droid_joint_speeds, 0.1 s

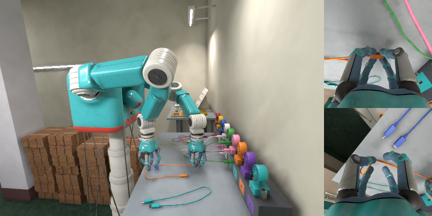R joints 96 32 -128 134 54 -46 128, 240 -160 62, 0 0 -100, 100 6 0, 25, tips 0 -15 120, 24 0 123, 0 24 123, -24 0 123. L joints 82 -5 -98 45 96 -65 -52, 452 -74 35, -1 -1 -100, 45 90 -1, 14, tips 0 14 122, 14 0 122, 0 -14 122, -14 0 122. Torso joints 518. Base. Camera 466 -827 465, -22 96 -19, 97 22 -5

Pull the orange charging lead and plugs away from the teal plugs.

[0.00, 0.00, 0.00, 0.00, 0.00, 0.00, 0.00, 0.62, 0.000, -0.019, 0.005, 0.000, 0.000, 0.000, 0.000, 0.000, 0.000, 0.000, 0.000, 0.000, 0.00, 0.00, 0.00, 0.00, 0.00, 0.00, 0.00, 1.00, 0.000, 0.000, 0.000, 0.000, 0.000, 0.000, 0.000, 0.000, 0.000, 0.000, 0.000, 0.000, 0.000, 0.000, 0.000, 0.00]
